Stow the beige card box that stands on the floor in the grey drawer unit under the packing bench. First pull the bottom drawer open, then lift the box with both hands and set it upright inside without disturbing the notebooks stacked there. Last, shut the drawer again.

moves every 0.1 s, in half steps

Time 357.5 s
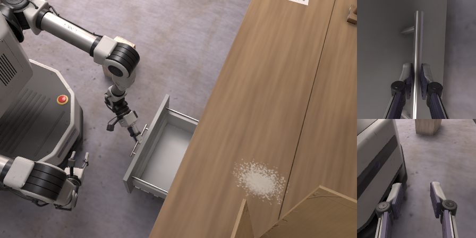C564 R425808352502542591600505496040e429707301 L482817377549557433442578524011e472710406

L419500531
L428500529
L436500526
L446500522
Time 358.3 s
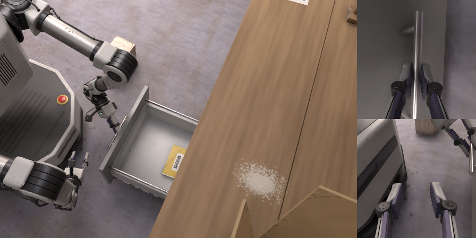C564 R425808352502542591600505495040e429707301 L460817386548557433442578524011e471719406

hold
hold
L500498500500500500500
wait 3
L500498500500500500535
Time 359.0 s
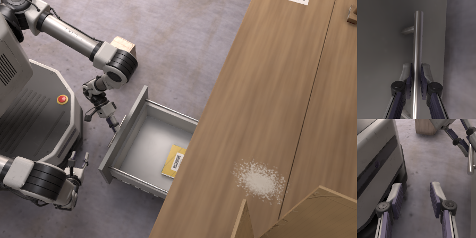C564 R425808352502542591600505495040e429707301 L460817386548557433442578524011e471719406

hold
hold
hold
hold
hold
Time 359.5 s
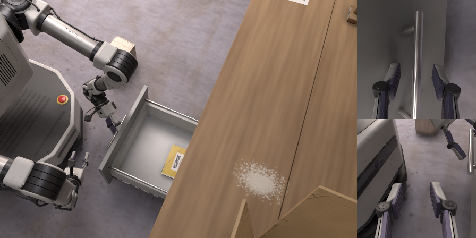C564 R425808352502542591600505495040e429707301 L460817386548557433442578524046e471719406

L495494506
L481478524
L474470547498502504500
L476478575490506515500
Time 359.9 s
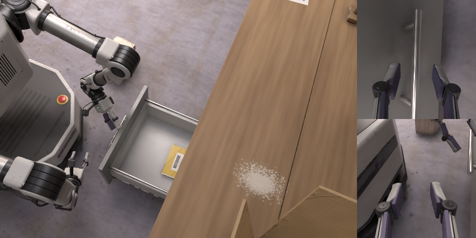C564 R425808352502542591600505496040e429707301 L456813392547557433440577524046e473718411

L489486597478510525500
L507486611469514527500
L522480616464518522500
L528476619467520517500
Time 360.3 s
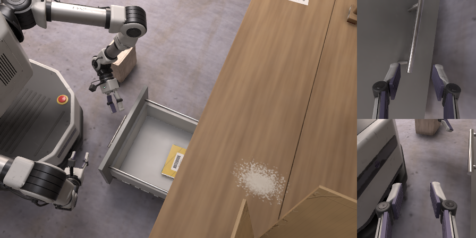C564 R425808352502542591600505495040e429707301 L458810413531548418430570514046e478715453

L525472620474520512500
L524470622480520508500
L522472621487520509500
L521476623491518509500
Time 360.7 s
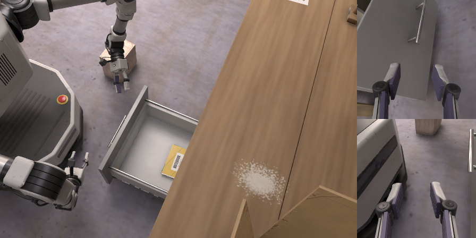C564 R425808352502542591600505496040e429707301 L463805437517538409427567514046e469707487

L519478623496516513500
L517482623501516516500
L516484624505514521500
L514486623508512524500
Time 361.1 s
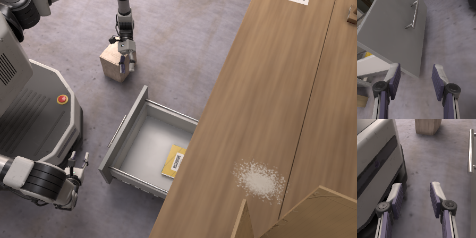C564 R425808352502542591600505495040e429707301 L466801461504540408422558522046e456702506

L512488623512510529500
L511490624517510533500
L511494626522508536500
L507500624528506534500
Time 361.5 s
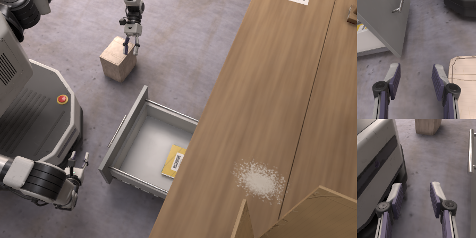C564 R425808352502542591600505495040e429707301 L469800486489550414413536532046e449701512

L503506624531506531500
L495512621534506526500
L491518612535508520500
L487524601533510514500
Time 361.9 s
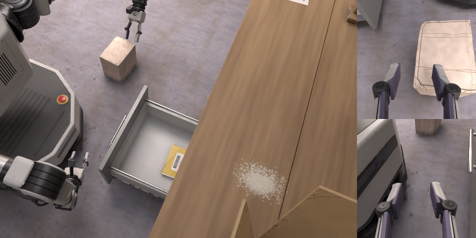C564 R425808352502542591600505495040e429707301 L468803509477565427410514541046e450704512

L484526586530510508500
L482524572523510503500
L485518553518510500500
L492510530
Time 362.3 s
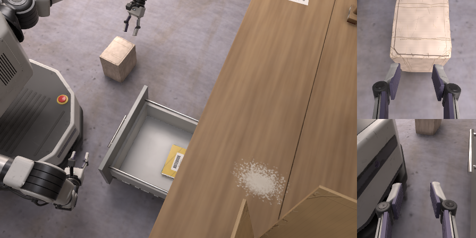C564 R425808352502542591600505495040e429707301 L465807522471573438412506548046e450711510

hold
hold
L500498500502500501500
hold
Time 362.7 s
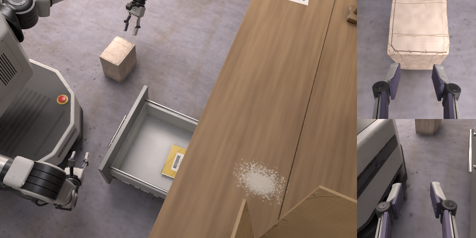C564 R425808352502542591600505495040e429707301 L465808523470574439413505548046e451711510

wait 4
L499496497
hold
hold
hold
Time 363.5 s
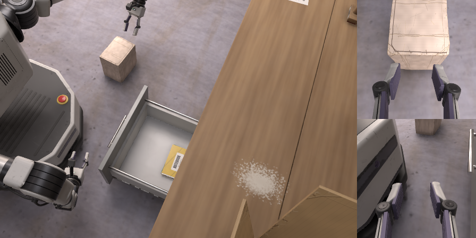C564 R425808352502542591600505495040e429707301 L465808522470574439413504548046e451711510

R511518519501496498500 L498516499502498501518
R521538538504494497500 L497538496501498503500
R529550550504494496500 L496558496499500502500
R529548550504496496500 L496566494497500496500
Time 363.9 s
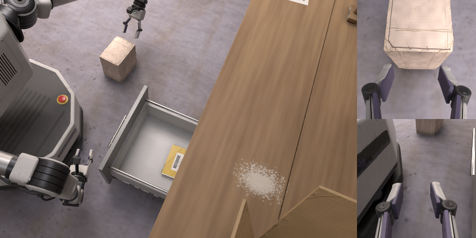C564 R429814358500540591600503499040e430713307 L465814522469573439412503548064e452721506

R527542545503498495500 L495564493496500494500
R521534535503500495500 L492556489496500494500
R512520521 L491546487
R504506509 L490538484
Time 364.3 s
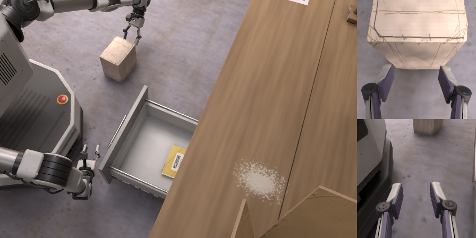C564 R433821366499539592600501501040e429722313 L463826520471573438413507548064e446738502

L488522479501498498500
L481508470500496500500
L472496457496492503500
L460496446495486506500
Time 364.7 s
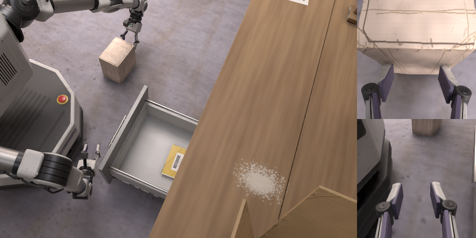C564 R433821366500539592600500500040e429722313 L460830515473572436411507545064e450734500

L452498431494480508500
L446498421493476510500
L446496412491474509500
L449496410492474507500
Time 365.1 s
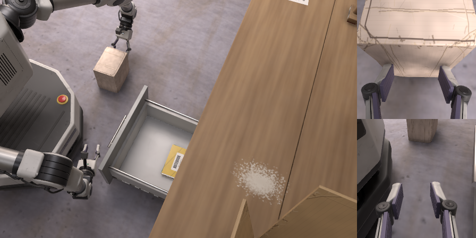C564 R433821366500539592600500500040e429722313 L450830500480567429405504531064e455724501

L455496406492474507500
L461498404494476508500
L468498399495476506500
L475496398495478506500
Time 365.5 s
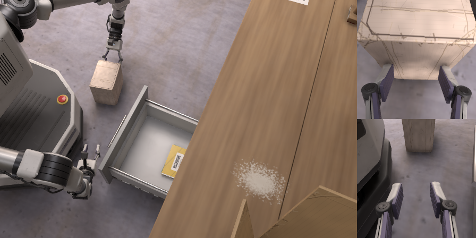C564 R433821366500539592600500500040e429722313 L442830480489564424401500514064e457721500

L482496397496482504500
L490498394497486505500
L495498394498490504500
L497498395500492504500
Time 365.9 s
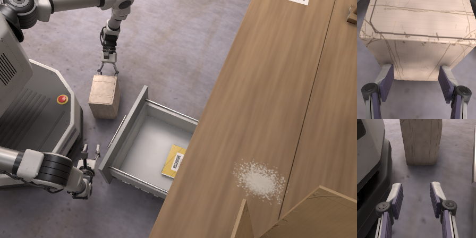C564 R433821366500539592600500500040e429722313 L439830460495562422400497504064e463722491

L496498397500494504500
L495498403500496504500
L494498410501498503500
L492496418502498501500
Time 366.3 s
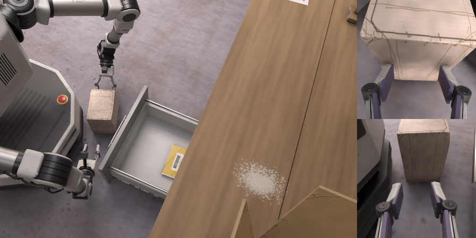C564 R433821366500539592600500500040e429722313 L438830440496562422400494501064e470724477

L490496426502498501500
L488498434502500501500
L488498445
L487498451502500501500
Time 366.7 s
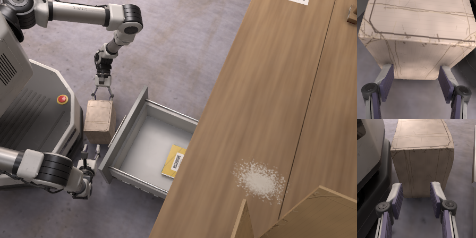C564 R433821366500539592600500500040e429722313 L436830427495564423400493500064e474725464

L488498458
L492498467
L494498481
hold
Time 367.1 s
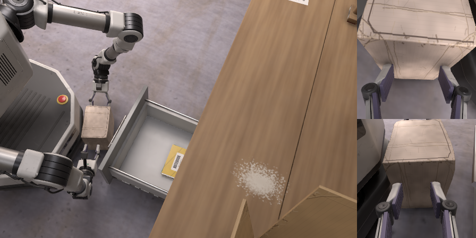C564 R433821366500539592600500500040e429722313 L434830420495564423400493500064e475727456

hold
L500498500
hold
hold
hold
L502500501
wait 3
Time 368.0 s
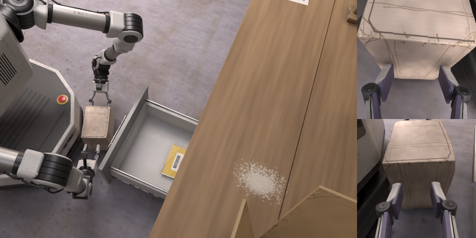C564 R433821366500539592600500500040e429722313 L434830420495564423400493500064e475727456

R499498511496500498500 L495478506497500492476
R498498521492500498500 L492456512494500481500
R496498525490498497500 L491448509493498479500
R496498521492498498500 L491456500494500481500
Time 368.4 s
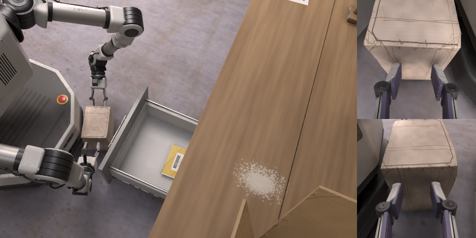C564 R433821369500543590600499500040e430719317 L433824422502562421400502500040e474724462

R498498517495500497500 L493472492495500488500
R499498515 L497488487
R500498513 L500496487
R499498511 L500496487
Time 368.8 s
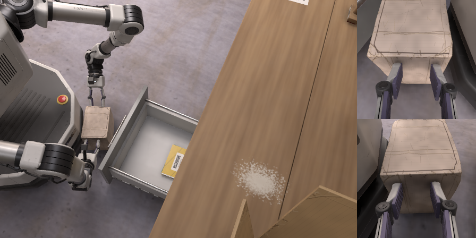C564 R433821372500545589600498500040e431718319 L432820420505560420400507499040e475723462

R498490508 L500488487500502500500
R496478504502504501500 L504476484500504500500
R494460499502508501500 L507460481498508499497
R492444494502510501500 L510444476498510499509
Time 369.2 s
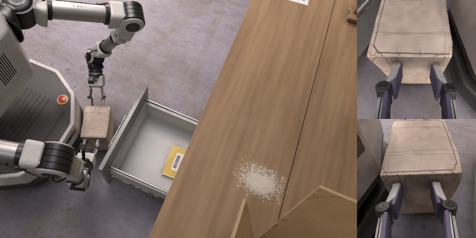C564 R432817371503545589600499498041e432714319 L433816419503561421400507502041e476718464

R492426489500512500500 L513426471498514499500
R489412486500514500500 L514410467498516499500
R487404485502516501500 L515402465498518499500
R487400485504516502500 L515396461498518499500
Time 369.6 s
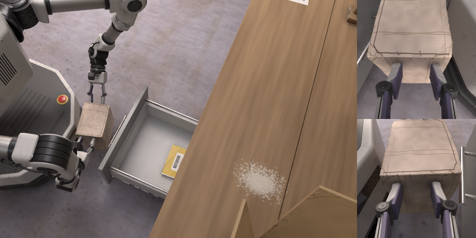C564 R430800366512546588599498487041e433698319 L436800414494561421401507512041e476699473

R487398485504516500500 L515396461498518499500
R489398486503516499500 L515396461496518500500
R489398486502516501500 L515396461496518500500
R489398486504516502500 L513396460496516498500
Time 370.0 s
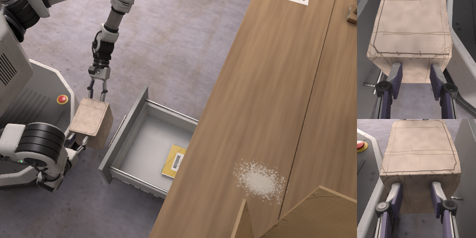C564 R428780361524546586597497475041e432679319 L440780408484561422403506525041e471678480

R489400486504514502500 L513396460498516499500
R491404487504514502500 L513400462496516498500
R494410490504514500500 L512408463496516500500
R495424493504512500500 L509422469496514500500
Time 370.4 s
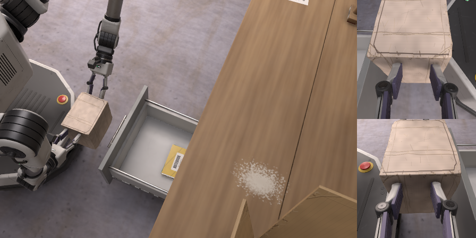C564 R426761357533545583593498464041e427661318 L443761402476561425407507536041e465658478

R503438495503508499500 L509436473497510501500
R508454497502504501500 L511452479497506501500
R508474502 L505470485
hold
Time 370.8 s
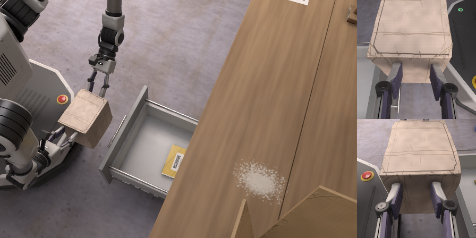C564 R426752355537545581591498459041e422651318 L445751399471561426409506541041e462647473

hold
L496498494
L496498494498500499500
hold
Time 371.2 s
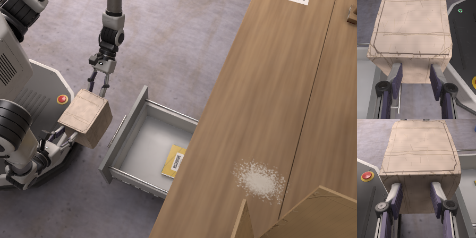C564 R426751355537545581591498459041e422651318 L445751398471561426409507541041e462647473

hold
R516492504500500500500 L509490491
R530482499 L526480488
R552476495 L547474483
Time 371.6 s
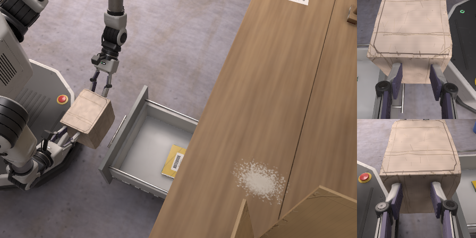C564 R429749354537545581591498459041e421648318 L449749398471561426409507541041e461646472

R572474491500498500500 L564472480
R592470486499496502500 L581470476500498500500
R602466484497496501500 L593466475500496500500
R606464484 L597464472
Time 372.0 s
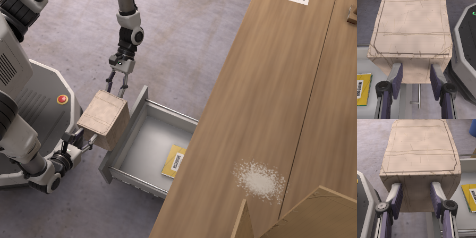C564 R447744350535547581592499461041e417642320 L466743394472561426409507540040e460640464

R599466485498498499500 L591466474498496499500
R592470486498498499500 L581470476
R580478488498498499500 L569478479498496499500
R564492492498500499500 L556494481
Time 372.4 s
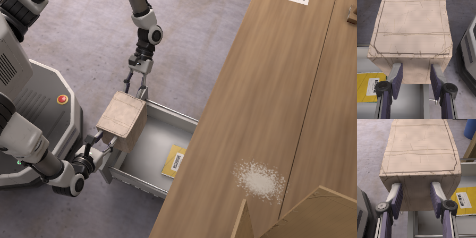C564 R464739346533548581593499462041e416641320 L482738391473561426408507539041e460639456

R553508497498500499500 L546510485
R544528502498500499500 L537530489500498500500
R538548505497500501500 L531550491
R535572506496500500500 L530572493
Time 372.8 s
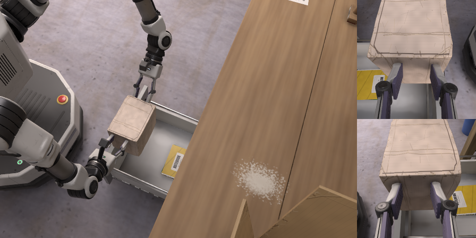C564 R472745345533550580593499462041e420647318 L490745390474561426408507538041e465644451

R537588507496502500500 L534588495500500500500
R540600509496502500500 L536600496
R539602511496502500500 L536604496501500498500
R537604512496502500500 L532604498
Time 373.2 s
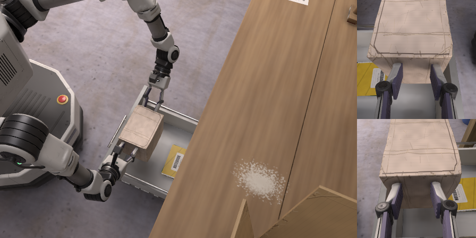C564 R480765346533552578592499462041e427664316 L498765390473562426408507539041e474661445

R531600513495502502500 L527602500504500497500
R518596518492500503500 L513598504
R505590521490500502500 L498592508504498497500
R495580524490502502500 L490582511504498497500
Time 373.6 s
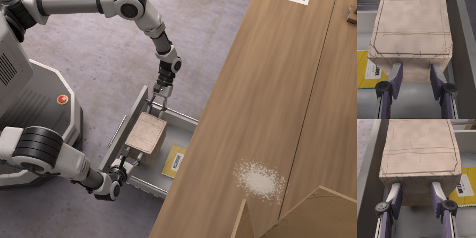C564 R482784348532557576592499462041e432680316 L501784393474563427408507539040e479677441

R491570522493502501500 L487570509505498498500
R493554519495500502500 L487554504
R495544515 L488544501503500499500
R498540513 L492542498
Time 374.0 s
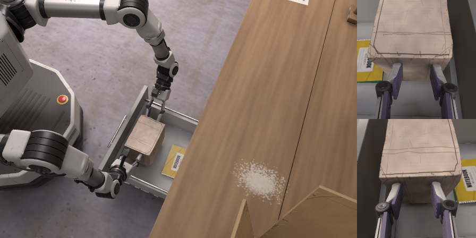C564 R481794350531560574592499461040e433688317 L499794395475565429408507539040e480686440

R500544509 L494544495
R501540507 L496540494
R501534507 L495532493
R501518507 L495520493
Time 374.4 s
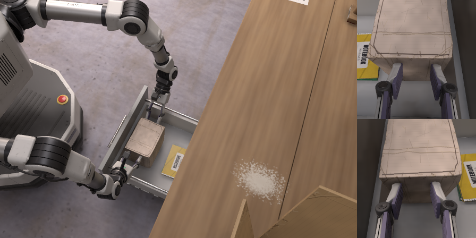C564 R481802350531560574592499461041e433696316 L499802395475565429408507539041e481693438

hold
hold
R497502496 L499500502500500500490
R493496487 L504496511500500500490
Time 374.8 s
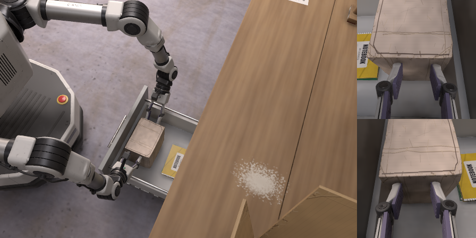C564 R480802350531560574592499461040e433697315 L499802395475565429408507539035e481694438

R488474474 L509476522501500498490
R482446464 L512450530501500498469
R476422459 L512428538498496499500
R479440470 L506446528
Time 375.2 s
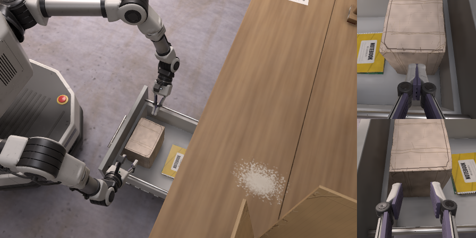C564 R477791343532560573592498461040e432687312 L502792402476565428408508537000e481687445

hold
hold
R498496499500500500500 L498496499500498500500
R492478489 L494480504496492500500
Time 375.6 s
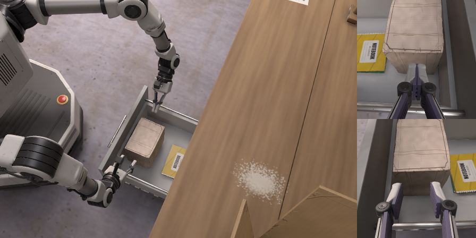C564 R476790342532560573592499461040e431684311 L502791402477565427407508536000e480685447

R484456479 L487464507489482499500
R471428461 L479454507482472500500
R457410447 L463452506478462500500
R442414433 L438450507477452502500
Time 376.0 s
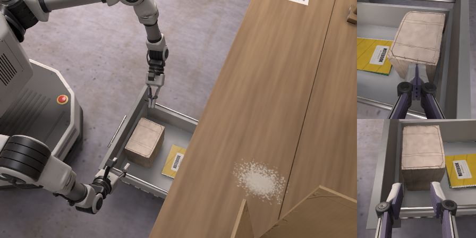C564 R470775334533560573592498461040e428671306 L496782404494555417402511515000e478678457

R431426423 L416450512480446504500
R427446419 L405464528488446505500
R429460422 L405486546499450511500
R437472430 L419518555505462516500
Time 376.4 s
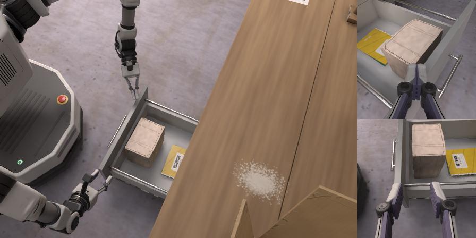C564 R456765318533560573592498461040e417658288 L478777410522551417403506478000e470675480

R444476438 L438544552509474518500
R454480450 L470566534508486511500
R463484461 L496572512504494504500
R478492478 L516554495
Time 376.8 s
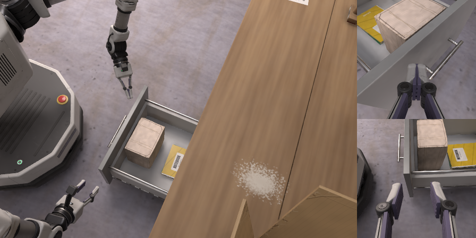C564 R447761309533560573592498461040e406655274 L473789416526555421405501469000e471684483

L526530488
L534510486
L539502484502498501500
L554496478503496499500
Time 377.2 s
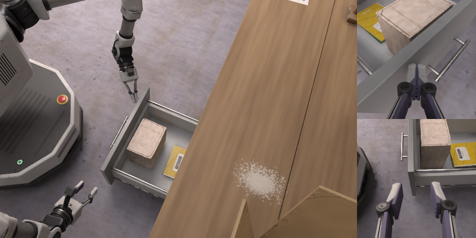C564 R447761309532560573592498461040e404654273 L480792413526556421405500468000e475686473

L567496473503496499500
L581496467503496499500
L593496462502494501500
L602498457
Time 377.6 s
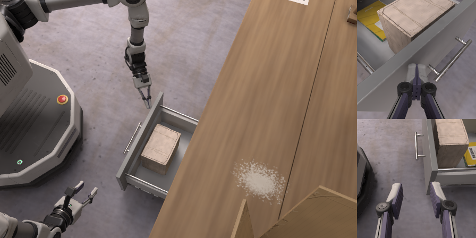C564 R447761308532560573592499461040e404654273 L496792406528557423406500466000e478683460

L606498457502494501500
L606498457503494499500
L606496457503494499500
L605496456503494499500
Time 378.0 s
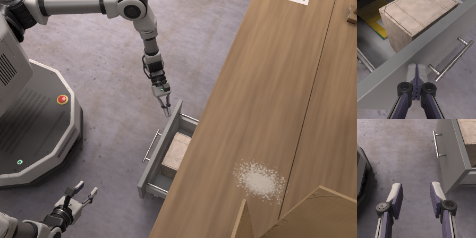C564 R447761308532560573592499461040e404654273 L518792397530559425407500463000e480684446

L604496458503494499500
L596496461501494498500
L589496464500494500500
L581498467502494501500
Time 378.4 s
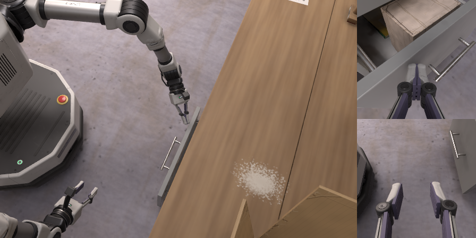C564 R447761308532560573592499461040e404654273 L537792389532560426408500460000e481690436

L575498471
L564498474501496498500
L561496477501496498500
L553496480501496498500
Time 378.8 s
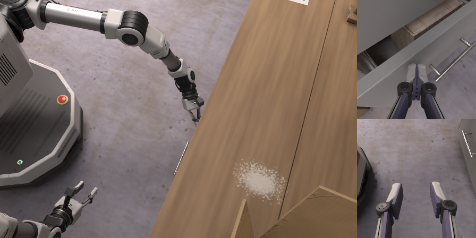C564 R447761308532560573592499461040e404654273 L550792384533561428409500459000e480698431

L545498482501496498500
L538498486
L533498488
L525498490500498500500
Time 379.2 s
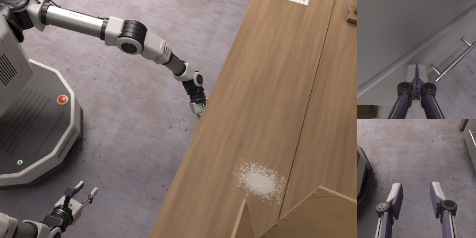C564 R447761308532560573592499461040e404654273 L558792381534561428410501457000e479707428

L515498492
L508498497501498498500
L503498499501498498500
hold
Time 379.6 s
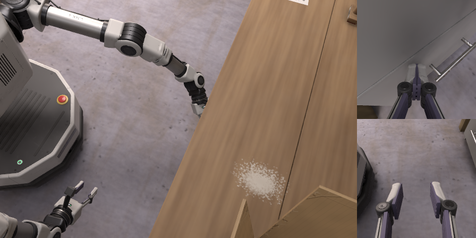C564 R447761308532560573592499461040e404654273 L559791380535561429410501457000e479709428

hold
L487486516500498500540
L470474537500498500540
L451460558500500500540
